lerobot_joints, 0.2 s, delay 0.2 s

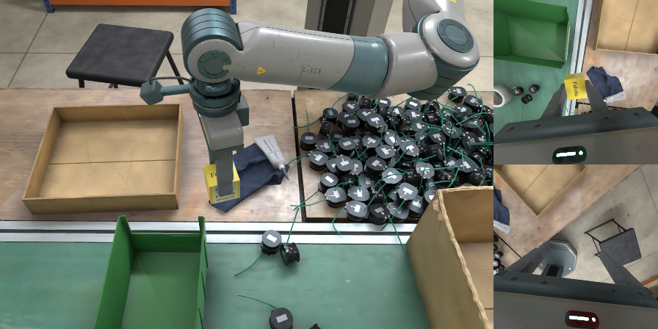R joints 98 44 -83 121 -78 98 -102, 500 -196 290, 0 0 -100, 0 -100 0, 128. L joints 75 38 -63 79 75 -105 7, 705 314 184, 0 1 -100, -48 -88 0, 47. Torso joints 698. Camera 993 660 763, -45 -45 -77, -71 70 1
{"right_j1.pos": 98.3, "right_j2.pos": 44.2, "right_j3.pos": -82.5, "right_j4.pos": 121.2, "right_j5.pos": -78.3, "right_j6.pos": 98.0, "right_j7.pos": -101.9, "right_grip.pos": 100, "left_j1.pos": 75.3, "left_j2.pos": 38.0, "left_j3.pos": -63.2, "left_j4.pos": 78.9, "left_j5.pos": 74.5, "left_j6.pos": -104.8, "left_j7.pos": 7.5, "left_grip.pos": 36, "t1.pos": 697.8}

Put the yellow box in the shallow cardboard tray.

{"right_j1.pos": 98.2, "right_j2.pos": 44.4, "right_j3.pos": -82.6, "right_j4.pos": 121.3, "right_j5.pos": -78.2, "right_j6.pos": 98.1, "right_j7.pos": -101.9, "right_grip.pos": 100, "left_j1.pos": 75.9, "left_j2.pos": 26.4, "left_j3.pos": -65.4, "left_j4.pos": 75.0, "left_j5.pos": 72.4, "left_j6.pos": -103.4, "left_j7.pos": 10.0, "left_grip.pos": 36, "t1.pos": 698.5}
